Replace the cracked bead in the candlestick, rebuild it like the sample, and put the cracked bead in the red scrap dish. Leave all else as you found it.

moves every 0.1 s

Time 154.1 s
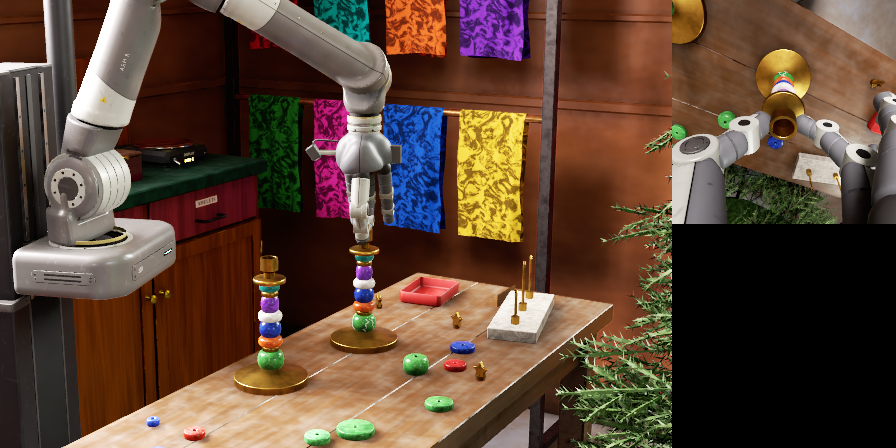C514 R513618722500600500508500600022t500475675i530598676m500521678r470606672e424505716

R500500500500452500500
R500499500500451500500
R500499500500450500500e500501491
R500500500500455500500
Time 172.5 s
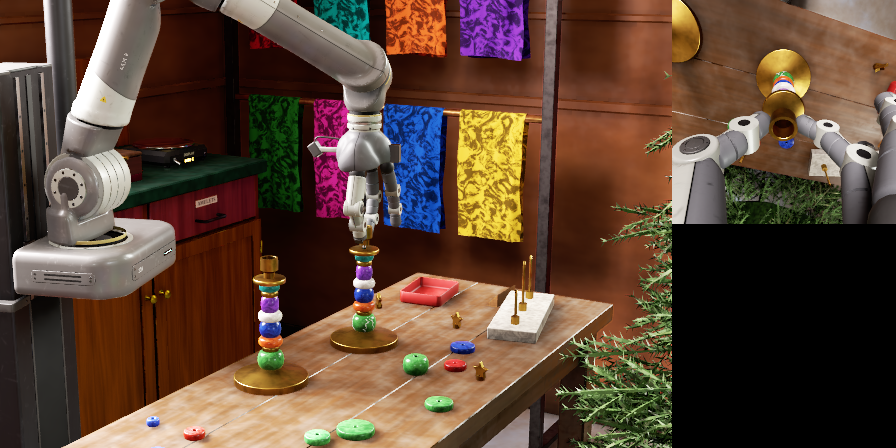C514 R513617722500600500533500594023t500475675i530599675m500521678r470595676e424505716

hold
R500500500500500500500
hold
hold
R500493500
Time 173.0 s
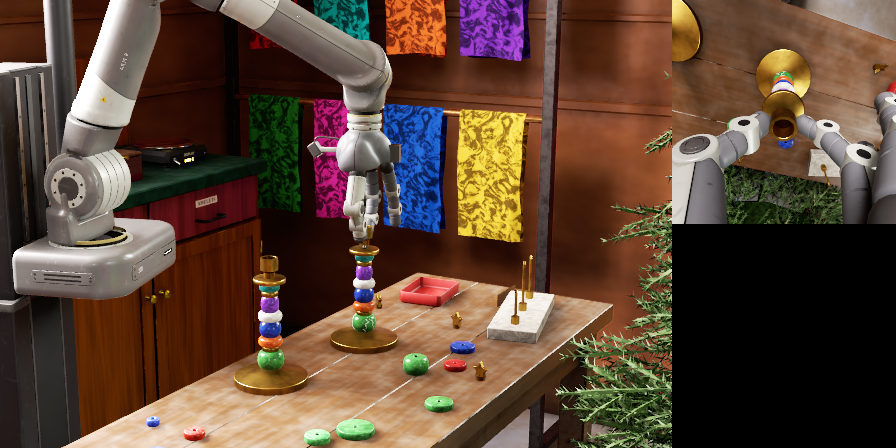C514 R513617722500600500533500594023t500475675i530599675m500521678r470595676e424505716

R500485501500501500500
R499477504500504500500
R499475508500508500500
R498485516500512500500
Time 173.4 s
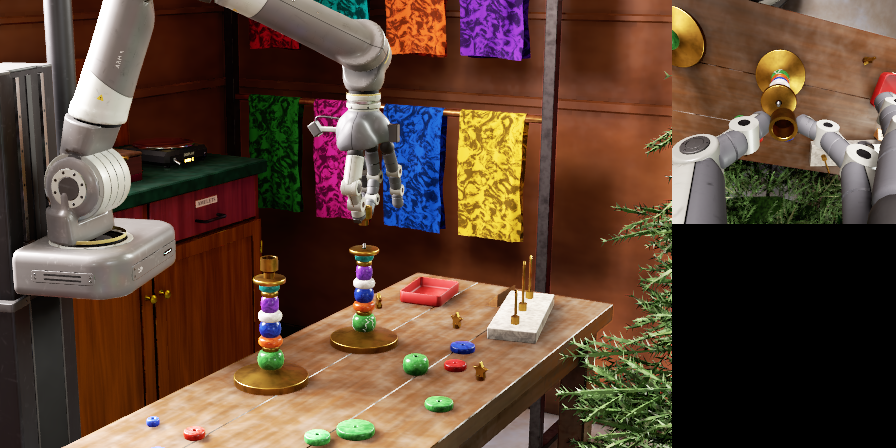C514 R513607725501600500541500591023t500475675i530599675m500521678r470595676e420504718

R497498522500514500500
R497510523500516501500
R497518522500517501500
R498523519500517500500
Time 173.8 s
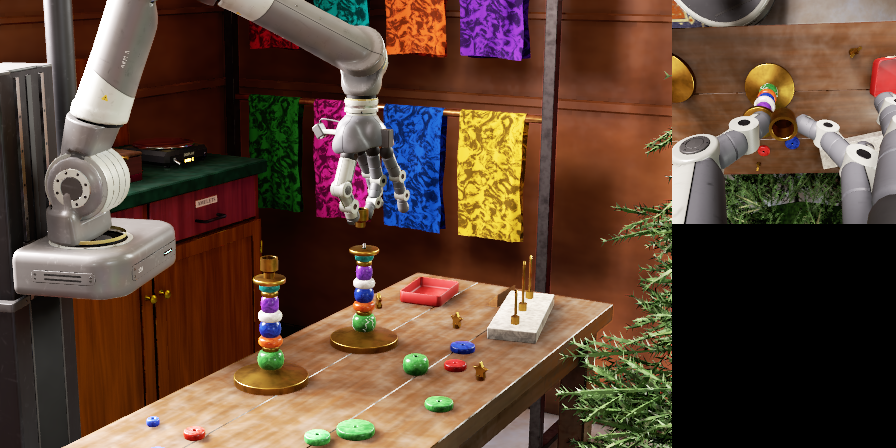C514 R511613735500600500563501578023t500475675i530599675m500521678r470595676e422504720

R498524516500517500500
R498526514500517500500
R498526513501517499500
R498527511501517499500
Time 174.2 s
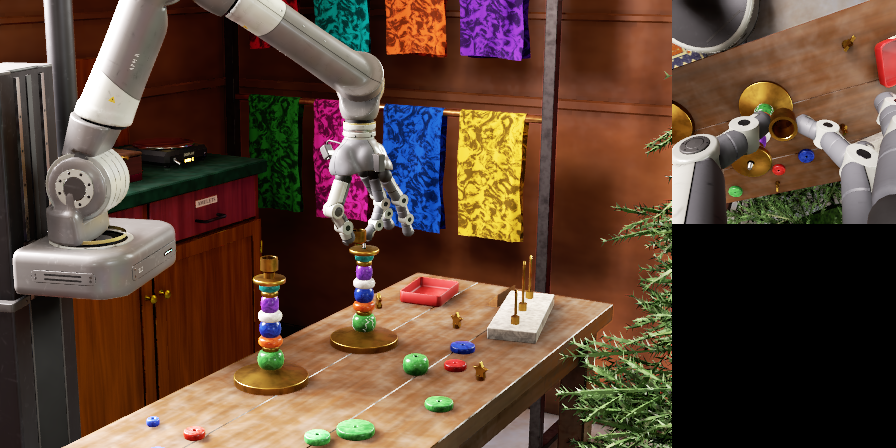C514 R511623741500600500579500561023t500475675i530599675m500521678r470595676e427506721

R498527510500517500500
R498528509500517500500
R499528507500517499500
R499528506500517499500
